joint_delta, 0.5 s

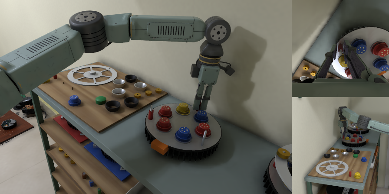R joints -12 107 93 68 73 93 -5, 802 -238 72, 0 0 -100, -78 -63 0, 19. Torso joints 618. Base. Camera 208 -468 433, 68 53 -50, 64 -76 7

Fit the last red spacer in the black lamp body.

R502515490489491517505505 B500500500
